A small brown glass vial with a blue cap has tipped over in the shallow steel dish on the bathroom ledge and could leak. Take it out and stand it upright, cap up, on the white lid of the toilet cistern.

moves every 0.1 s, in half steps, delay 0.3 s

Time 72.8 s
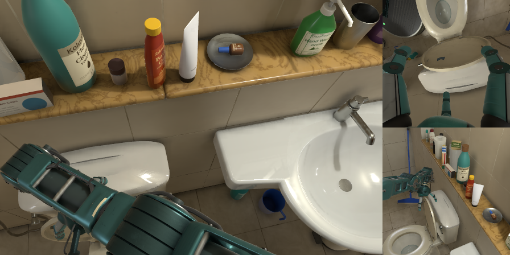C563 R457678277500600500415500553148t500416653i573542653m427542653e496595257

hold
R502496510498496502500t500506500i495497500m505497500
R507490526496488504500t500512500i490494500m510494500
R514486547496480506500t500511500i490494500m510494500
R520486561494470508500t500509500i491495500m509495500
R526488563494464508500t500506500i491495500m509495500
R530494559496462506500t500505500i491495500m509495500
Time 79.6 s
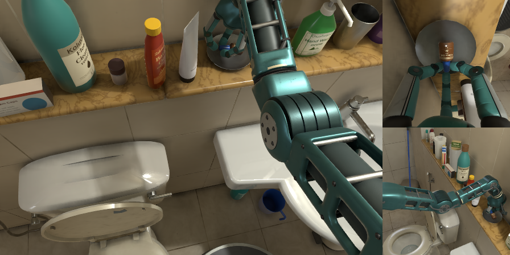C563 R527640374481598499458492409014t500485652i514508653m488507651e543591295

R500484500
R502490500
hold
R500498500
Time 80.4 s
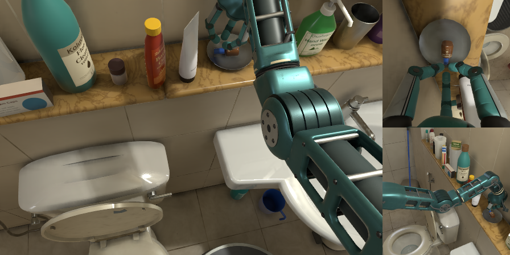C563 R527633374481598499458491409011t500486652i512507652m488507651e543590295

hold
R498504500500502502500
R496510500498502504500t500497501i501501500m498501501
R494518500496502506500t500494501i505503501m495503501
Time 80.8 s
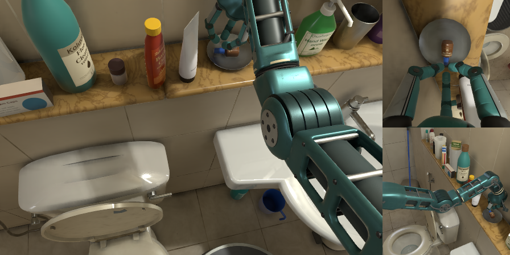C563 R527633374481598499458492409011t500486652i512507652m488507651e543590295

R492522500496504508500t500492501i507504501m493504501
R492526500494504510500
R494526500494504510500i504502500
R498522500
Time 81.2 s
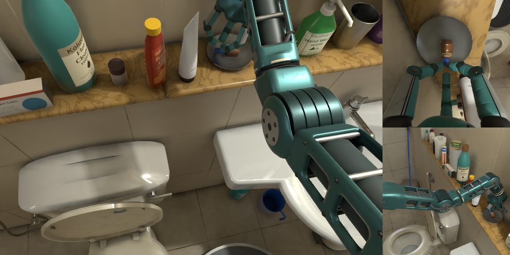C563 R526636374478598498457488410017t500482652i514508652m485508652e543590296

R498518500
R498514500
R498508500
R498504500
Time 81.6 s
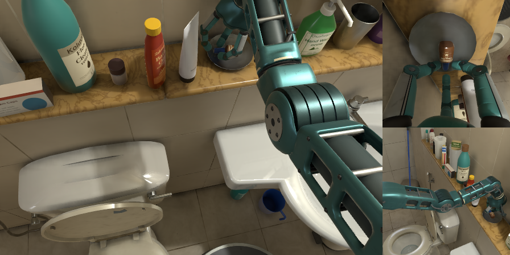C563 R525641374473596495456483412027t500478653i519511653m481511652e544589297

Rt500499500
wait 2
R498500500t500504500i496497500m504498500
hold
R498498500t500504500i495497500m504498500
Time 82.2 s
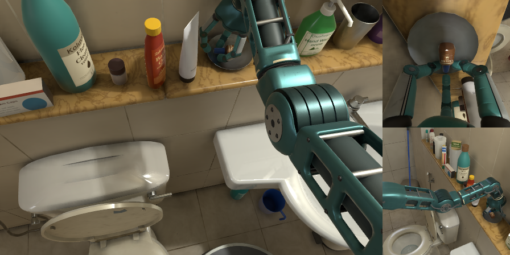C563 R524642374474596495456484412027t500479652i519511653m481511652e544589296

Rt500504501i496498500m500500499
Rt500501500i498499499m502499499
Rm502499499
Rt500502499i497498499m504498500
hold
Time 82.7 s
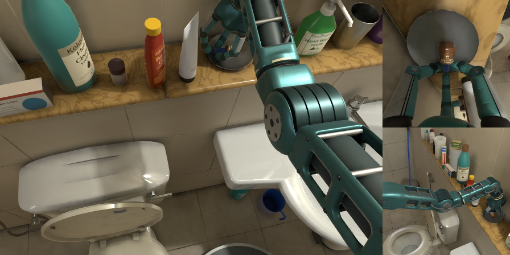C563 R524642374473596495456483412019t500483652i515508653m484509653e544589297

hold
hold
R502498500m501500499
R502494500i498498499
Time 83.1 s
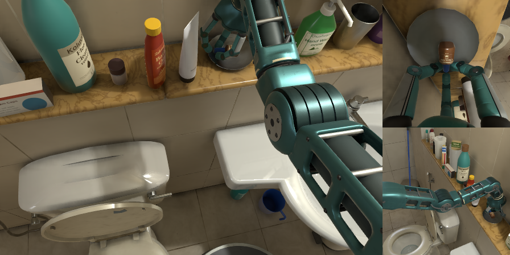C563 R524642374473596495456483412016t500484652i514508653m486508652e544589297

R502488498i498498499m501499499
R502482498
R502478498
R502474498
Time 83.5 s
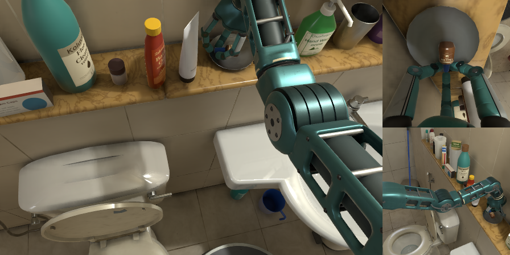C563 R524642374473596495456483412015t500484653i514508653m487507652e544589297

R502474498
R502476498
R502482498
R502488498
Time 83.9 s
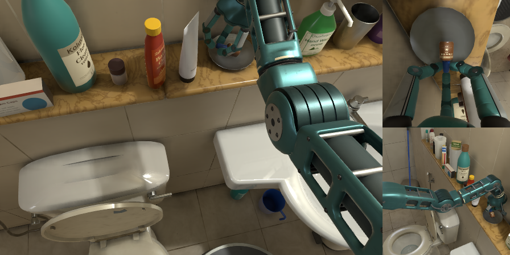C563 R525637374473596495456483412015t500484653i514508653m488507651e544589297

hold
R500498500
R500498500
hold
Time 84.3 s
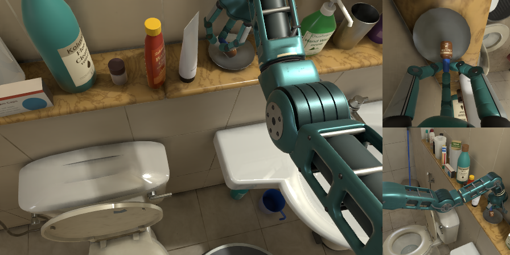C563 R525634373473596495456483412014t500484653i514508653m488507651e544588297

hold
hold
Rt500503498i497497498m502499499
R502498498i497497498
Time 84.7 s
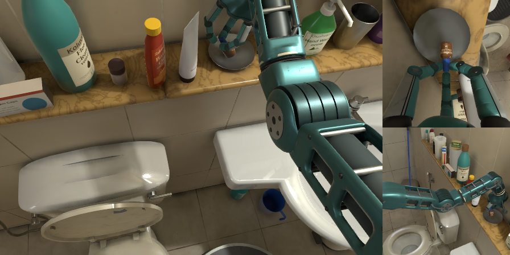C563 R525633373473596495456483412014t500484653i514508653m488507651e545588297

R504494494500502502500t500504499i496497498m503498499
R506488488500502504500t500504499i496497498
R511478476500502508500i496497498
R514470458498502512500i496496498
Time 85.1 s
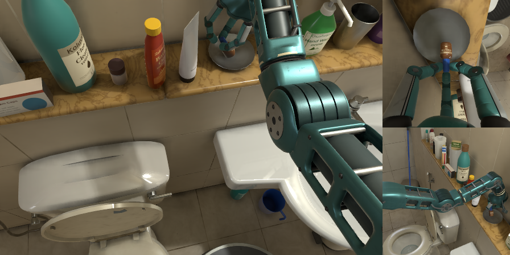C563 R525633373473596495456483412013t500484652i513508652m489507651e545588297

R511468430495504516500i495496497
R503472408495504518500t500504498i494496497m502499499
R488486397495502518500t500505498i493495497m503499499
R468502399495502516500i493495497
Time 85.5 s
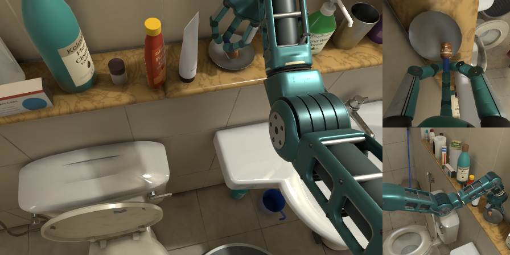C563 R527629369468595495455481413011t500485652i513508652m491505650e547593294

R447520408495504514500t500506498i494495497
R435532420496506512500i494495496
R424542431496508512500
R418546443498510512500
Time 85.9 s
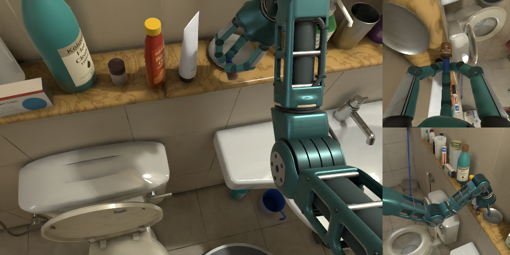C563 R526626349457590494456474414010t500485652i513507652m492505650e550607284

R414550451500512510500
R413550459502512510500i494495497
R411550463502510510500
R411552467504510510500
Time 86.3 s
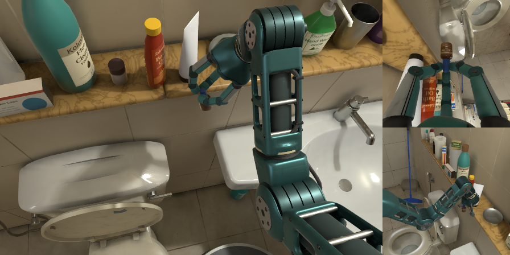C563 R511633334450586496453469417009t500485653i513507652m492505650e545617271

R409552469506508508500
R409550469506508510500
R409550469506506510500
R411550469508504510500
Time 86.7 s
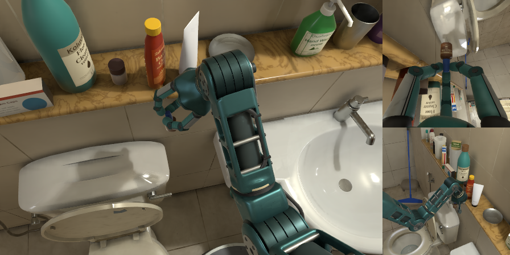C563 R493644326444583501449466421009t500485653i513507652m492505650e541622259

R411550471510502510500
R409552473510500512500
R411556475508496512500t500506497i494495497
R413558479506494512500i494495497
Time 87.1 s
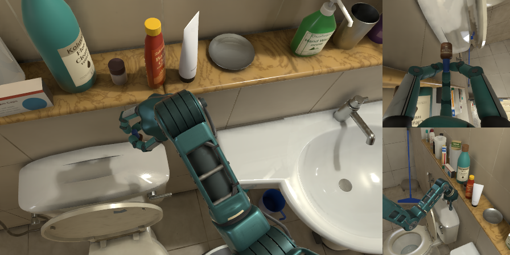C563 R474654319439579507448466422009t500485653i513507652m492505650e537625252

R417564483506490512500i494495497
R424570489504488512500i494495497
R440568496502488510500i494495497
R458560500500490508500i494495497
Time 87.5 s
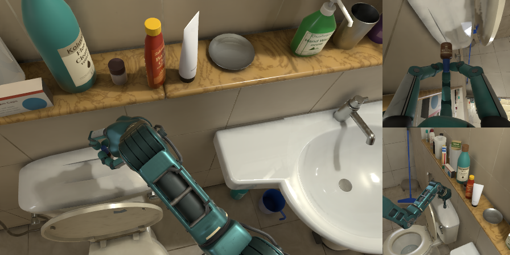C563 R455666314432573509453466419009t500485652i513508652m492505650e533625248

R476548505500492504500i494495497
R488536506500494502500i494495497
R496520506i494495497
R500510504i494495497
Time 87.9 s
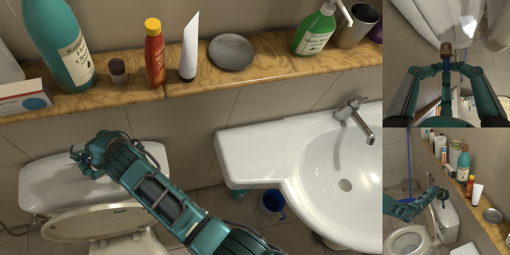C563 R442679312426568504462464415009t500485652i513508652m492505650e526621251

R502502502500500500500i494495497
Ri494495497
R500500500i494495497
Ri494495497
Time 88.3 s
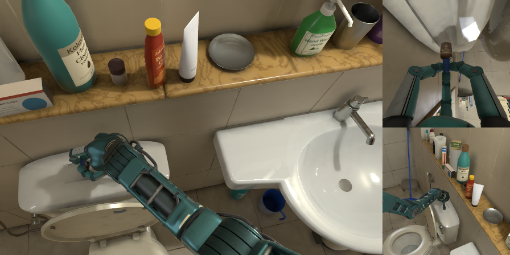C563 R440685312426567502465463414009t500485652i513508652m492505650e523619254

Ri494495497
Ri494495497
R502504500i494495497m502500499
R504510498i494495497m502500499
R504512498i494495497m502500499
